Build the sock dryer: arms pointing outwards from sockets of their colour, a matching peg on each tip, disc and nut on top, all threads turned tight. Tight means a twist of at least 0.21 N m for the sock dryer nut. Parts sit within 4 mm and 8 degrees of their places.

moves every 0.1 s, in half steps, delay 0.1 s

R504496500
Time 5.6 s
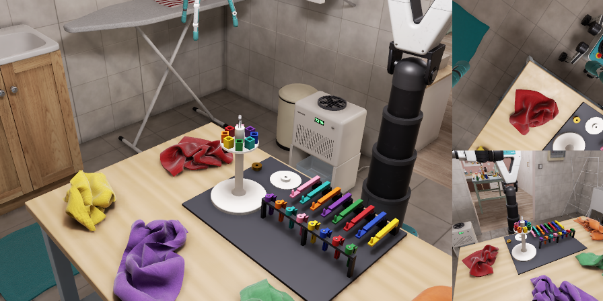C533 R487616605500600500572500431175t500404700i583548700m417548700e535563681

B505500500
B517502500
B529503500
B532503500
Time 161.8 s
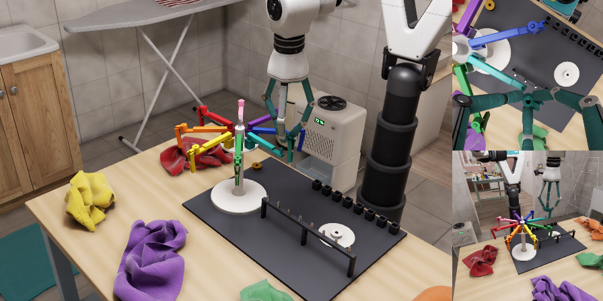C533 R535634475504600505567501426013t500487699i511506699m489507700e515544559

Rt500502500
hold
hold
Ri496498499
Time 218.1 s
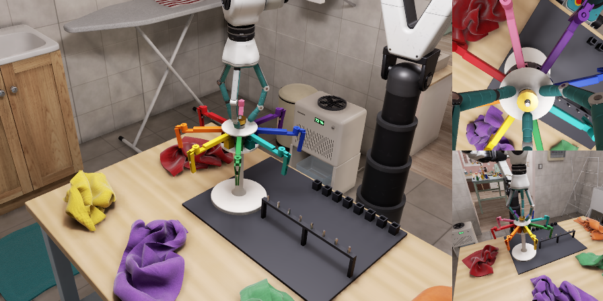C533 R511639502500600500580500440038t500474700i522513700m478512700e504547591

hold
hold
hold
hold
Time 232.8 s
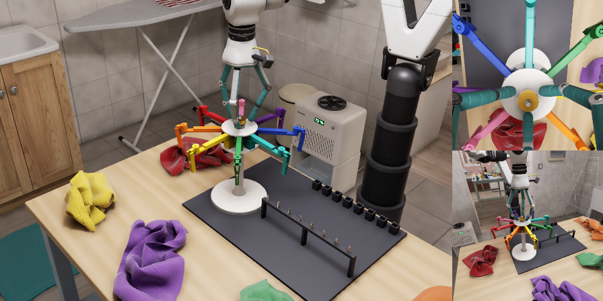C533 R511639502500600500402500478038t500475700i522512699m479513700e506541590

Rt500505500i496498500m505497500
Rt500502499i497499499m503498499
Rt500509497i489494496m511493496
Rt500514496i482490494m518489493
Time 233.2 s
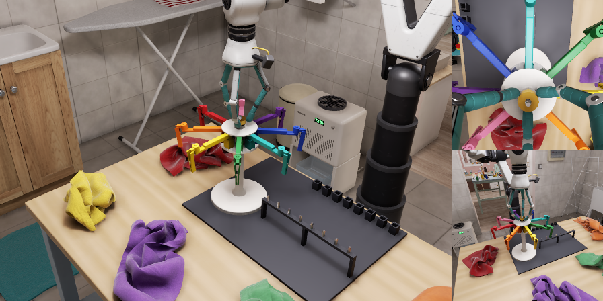C533 R511639502500600500402500478027t500481699i518510699m483510700e506541590

Rt500514496i482490494m519489493
Ri482491494m519489493
Rt500511496i483492494m517489493
Rt500510497i484493495m515490494
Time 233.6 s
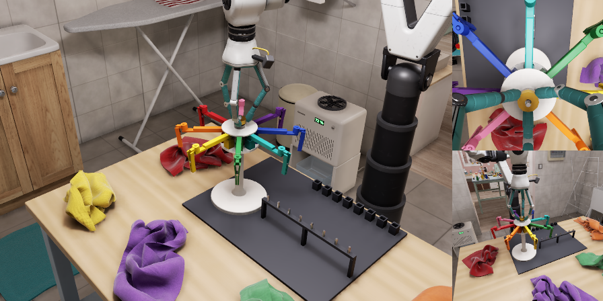C533 R511639502500600500402500478023t500483698i517509699m484510699e506541590

Rt500509497i485494495m514491495
hold
R502498500500510500500m513491495
R502500500500528500500t500508498i486495496
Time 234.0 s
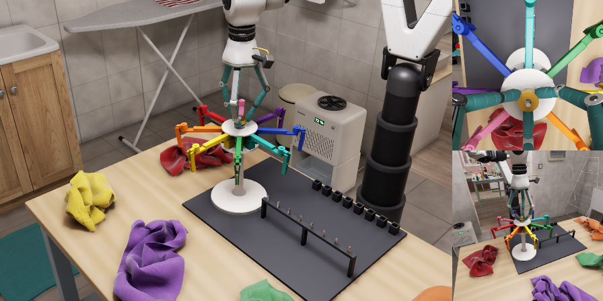C533 R511639502500600500402500478024t500483698i517509699m484510699e505541590

R504504500500544500500m514490495
R504506500500556502500i484496496e502494496
R504508500500560502500t500509497i484497495m512488495
R504506500500562500500
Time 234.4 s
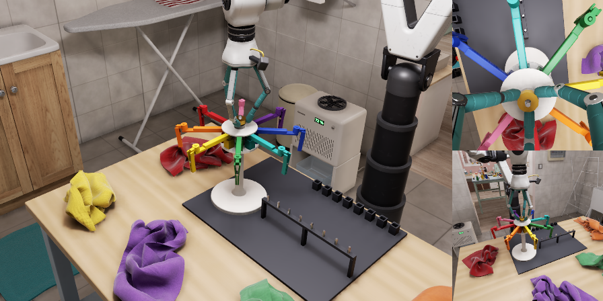C533 R511639502500600500400500499024t500483698i517508699m486512699e506541590

R504504498500562500500t500509497i486496495m507486496
R504504498500562500500i485496495m506483496
R504504498500560500500t500511497i483497495m506481496
R506502500500560500500t500515495i482498494m508477494e502494500
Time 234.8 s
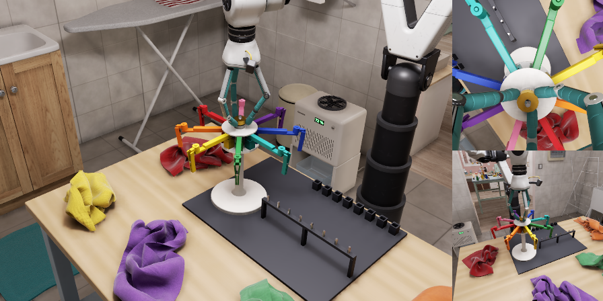C533 R511640501500600500408500538023t500481698i515506698m488514698e506540589

R508502503500548500500t500516495i483499495m509475493
R508502503500530500500i484501496m508474494
R508502503t500515496i483503496
Rt500513496i480502495
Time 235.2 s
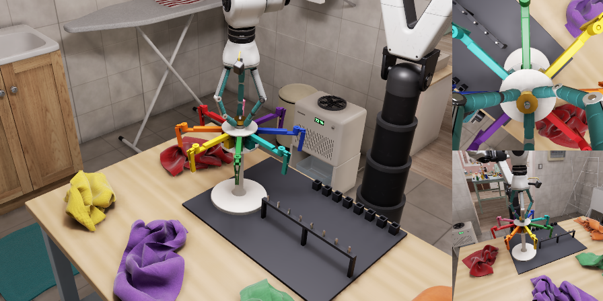C533 R511640501500600500419500559023t500483698i516505698m484510699e507538589

Rt500511497i481503495m512480493
hold
Rt500510497i482505496m511482494
Ri483505496
hold
Rt500509497m511483494
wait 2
Rt500505499i492501499m506491498
Rt500500501i500499500m500500501
Rt500499500i501501500m499500500
R504500502500498500500t500499500i501501500m499501500
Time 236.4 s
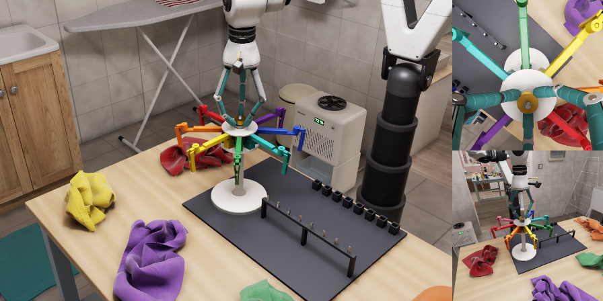C533 R511640501499600500420500560025t500482699i518505698m483511700e507538589

R504496502500478500500t500498499i501502499m498501499
R504492502500456500500t500497500i501502500m497501500
R504488500500440500500t500497500i502502500m497501500
R504488500500438500500i501501500m498501500e498504504
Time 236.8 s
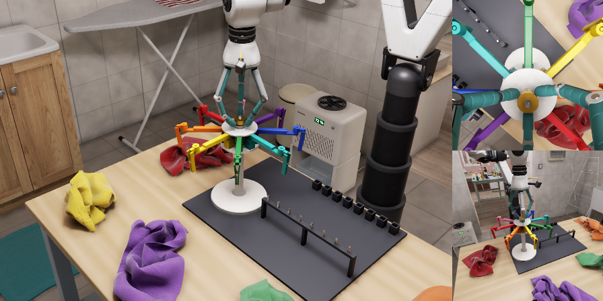C533 R511640502500600500414500552030t500480698i519507698m481512699e506539589

R504492500500454500500i501502500
Rt500498501i501503501
Rt500497501i501503501m499500500
hold
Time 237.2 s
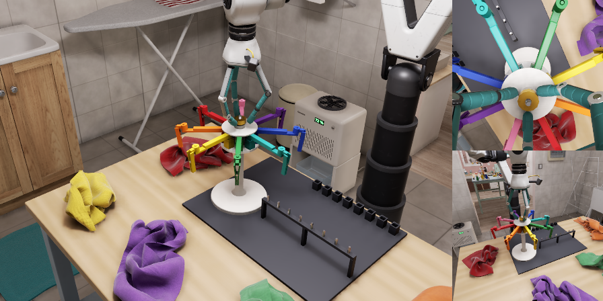C533 R512639502500600500403500525034t500477699i521510698m479513699e506539590

Ri501502500
hold
Rt500505500i496499500m504498500
Ri496498500
Rt500505500m504498500
